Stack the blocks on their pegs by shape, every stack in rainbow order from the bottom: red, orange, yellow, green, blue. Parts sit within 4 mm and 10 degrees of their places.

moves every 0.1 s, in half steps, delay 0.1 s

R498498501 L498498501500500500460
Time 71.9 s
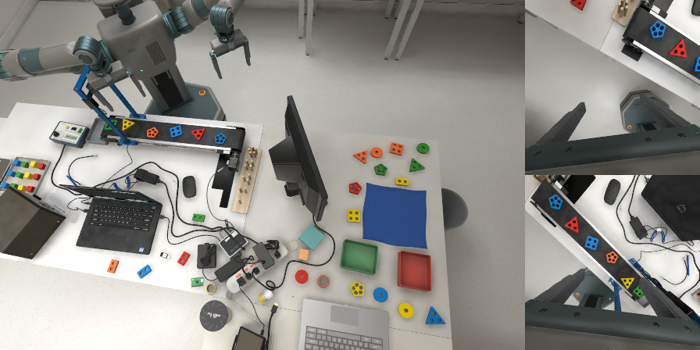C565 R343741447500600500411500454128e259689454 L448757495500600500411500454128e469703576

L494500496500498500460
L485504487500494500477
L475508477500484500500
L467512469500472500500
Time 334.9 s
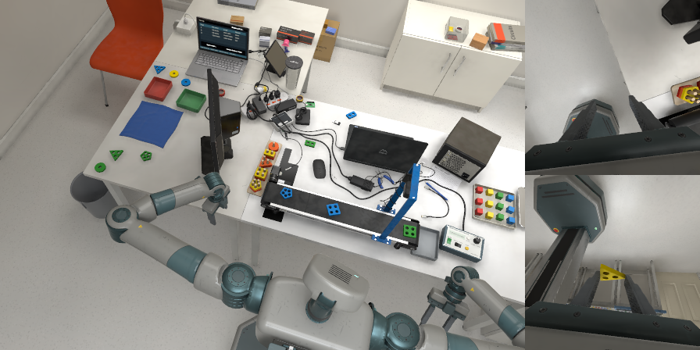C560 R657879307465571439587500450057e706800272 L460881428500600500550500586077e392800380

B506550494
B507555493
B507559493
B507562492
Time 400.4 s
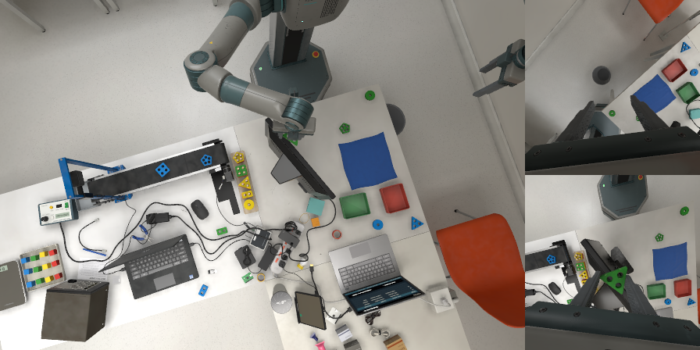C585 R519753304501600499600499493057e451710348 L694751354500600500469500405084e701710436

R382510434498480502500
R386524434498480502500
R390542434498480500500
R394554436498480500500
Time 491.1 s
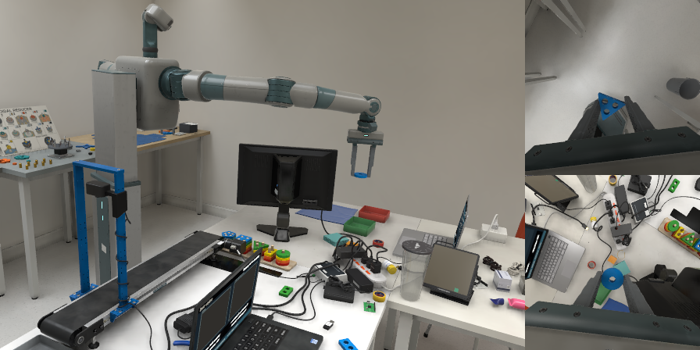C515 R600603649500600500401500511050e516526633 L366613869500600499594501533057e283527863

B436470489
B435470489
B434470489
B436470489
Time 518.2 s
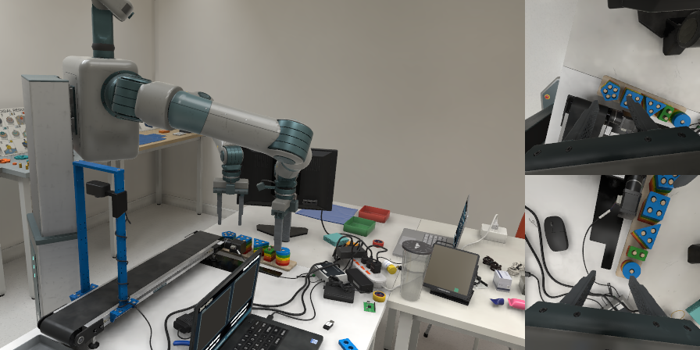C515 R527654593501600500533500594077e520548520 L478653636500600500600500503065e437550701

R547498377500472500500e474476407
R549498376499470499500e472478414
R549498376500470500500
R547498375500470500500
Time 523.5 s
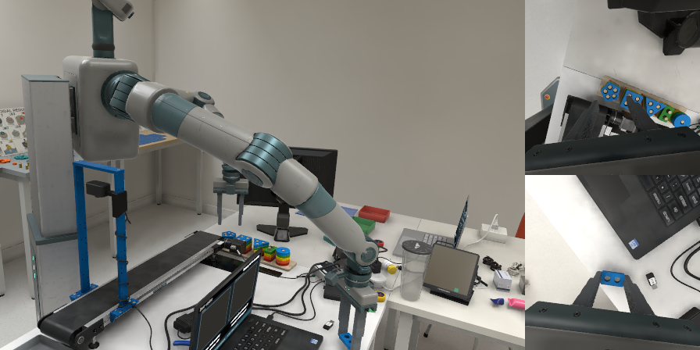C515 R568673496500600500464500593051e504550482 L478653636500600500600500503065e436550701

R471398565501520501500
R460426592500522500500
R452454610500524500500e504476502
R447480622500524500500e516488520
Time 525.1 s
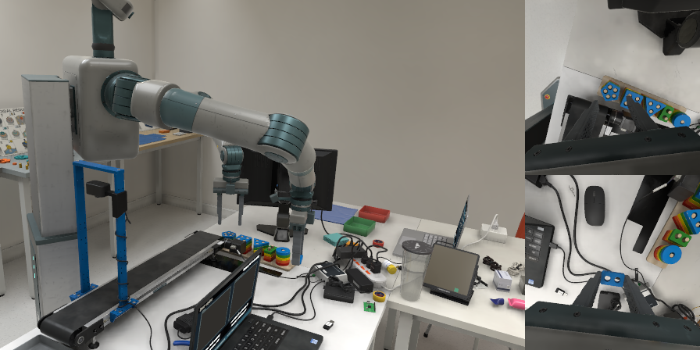C515 R536654571502600500524500597051e516542502 L478653636500600500600500503065e437550701

R447496625500526500500
R447498625500524500500e524522611
R446500624500522500500e519520615
R447504620501518499500
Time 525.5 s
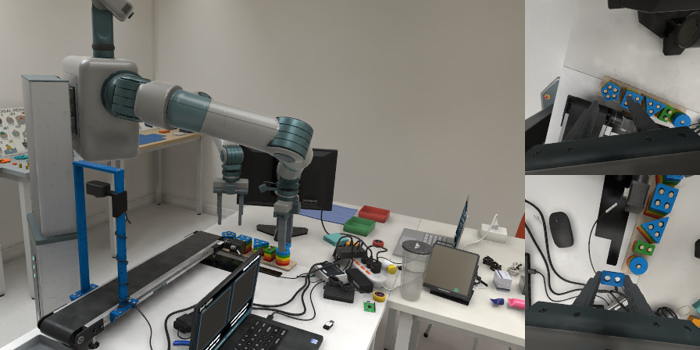C515 R527654593502600499539500592051e520546519 L478653636500600500600500503065e437550701

R452512610501516499500
R463526583
R474536557
R486538529
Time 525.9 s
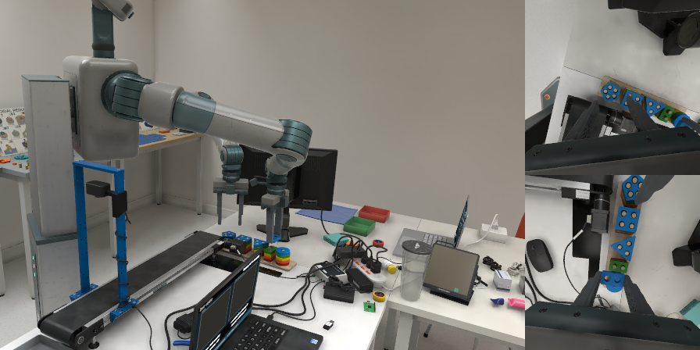C515 R519656612502600499548500588051e522550537 L478653636500600500600500503065e437550701

R492528512
R497516503
R497506500
hold
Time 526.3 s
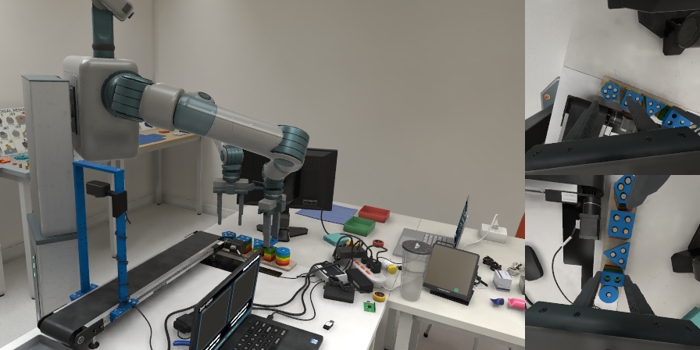C515 R517662616502600500548499588051e521555541 L478653636500600500600500503065e437550701

hold
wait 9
R499500501499502501500
R500500500500502503500
R500502500501502504500
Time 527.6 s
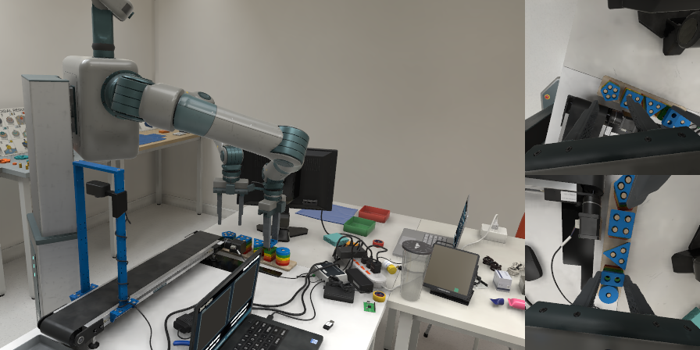C515 R518663616502600500548499588051e521555542 L478653636500600500600500503065e437550701

R499506501
R497510500
R496512501
R497512500
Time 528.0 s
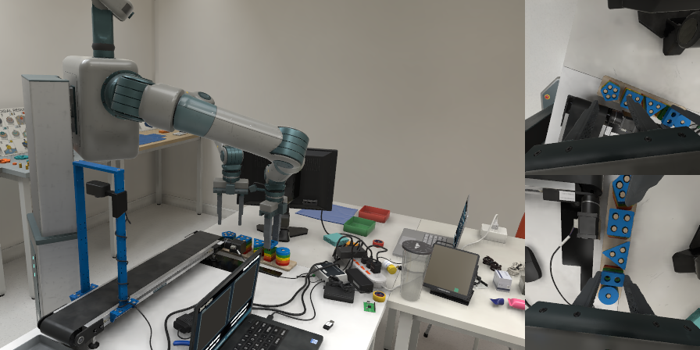C515 R518664616500600500549500587051e521556541 L478653636500600500600500503065e437550701

R497512500
R497510500
hold
hold
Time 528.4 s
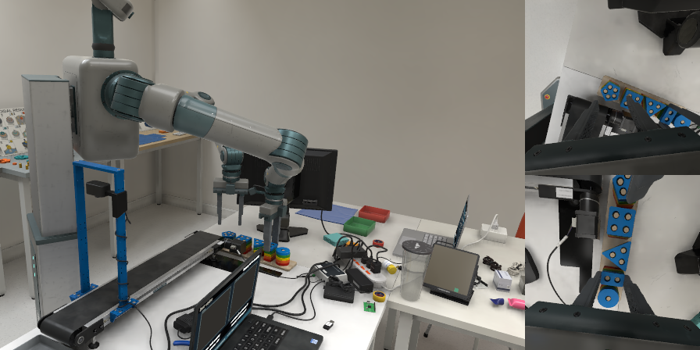C515 R518666616500600500549500587051e520557542 L478653636500600500600500503065e437550701

hold
R497496500500500500510
R499496501500500500508
Re501496510
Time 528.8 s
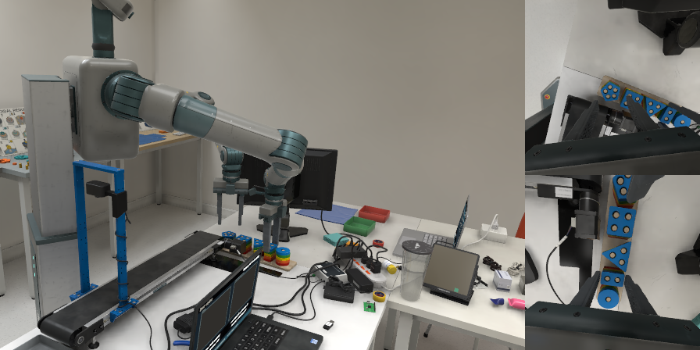C515 R518667616500600500549500587061e520558542 L478653636500600500600500503065e437550701

hold
R497498500
hold
hold
R497480500 L487494509500500500535
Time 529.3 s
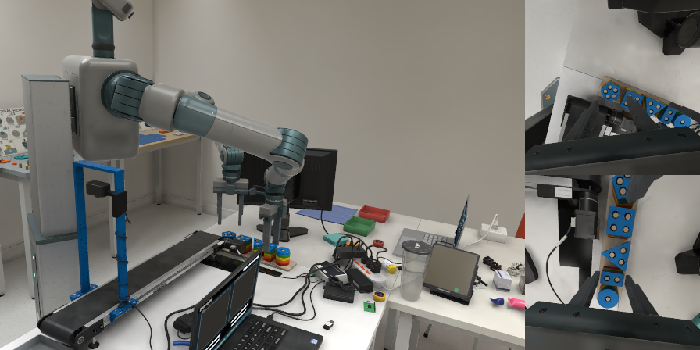C515 R518667616500600500549500587059e520557542 L478653636500600500600500503065e437550701

R494460497 L474490524
R485430489 L453484543
R471412475499500499540 L437478558
R449410454e509448448 L422474569
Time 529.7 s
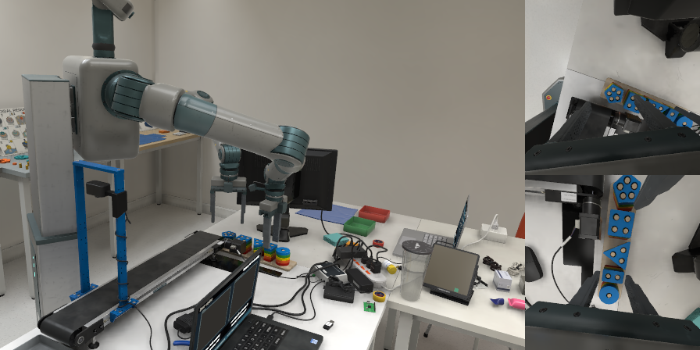C515 R517661615500600500549500587059e521554540 L474652639500600500600500503100e434548705

R429420435e504456436 L415472576
R417432422e500462429 L412470579499500501500
R414438419e496470428 L415470579e422464578
R417444419e493474433 L416472575
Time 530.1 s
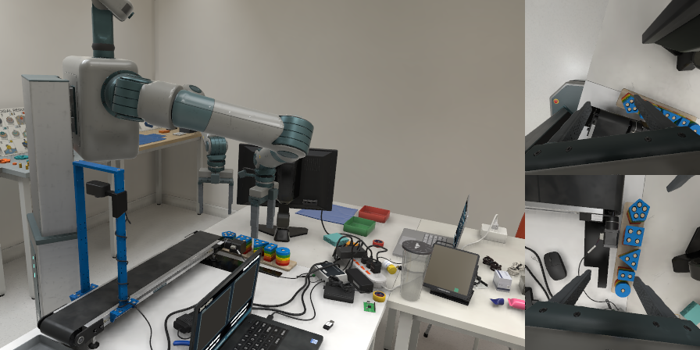C515 R507647606501600500549499587099e522545529 L461648652501600500600499503100e422544719

R419448425 L424474568
R429456435 L435480557
R441464445 L450484546
R459474462 L465488533
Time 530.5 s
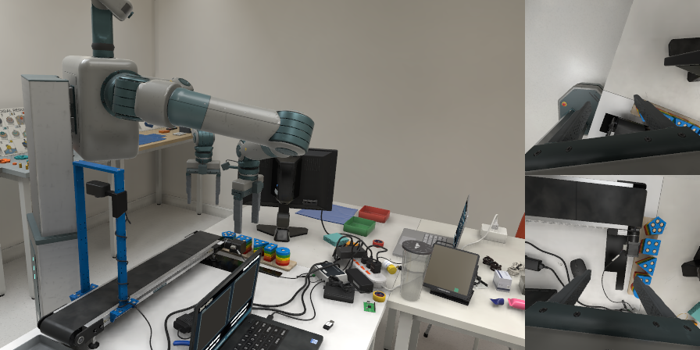C515 R494637592501600500549499587099e521542517 L447643664501600500600499503100e409538730

R474482475 L475492520
R485490487 L485494511
hold
hold
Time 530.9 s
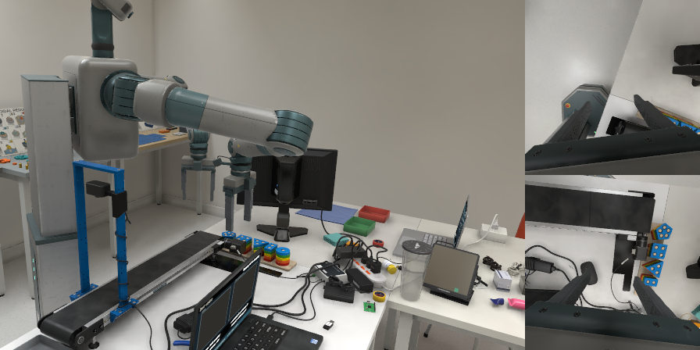C515 R488634587501600500549500587099e520541513 L442642669500600500600500503100e403537734

hold
hold
hold
hold
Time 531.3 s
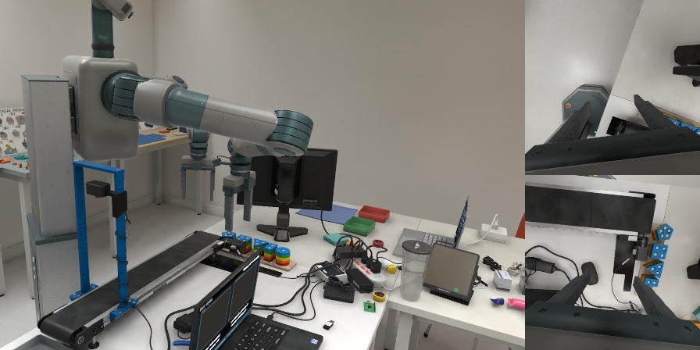C515 R488634587500600500549500587099e520541513 L442642669500600500600500503100e403537734

hold
hold
hold
hold
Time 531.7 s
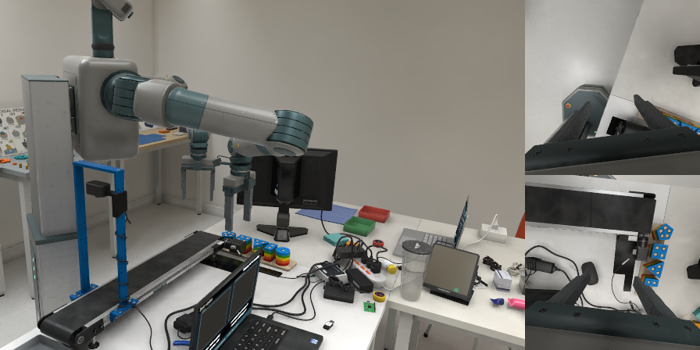C515 R488634587500600500549500587099e520541513 L442642669500600500600500503100e403537734

done
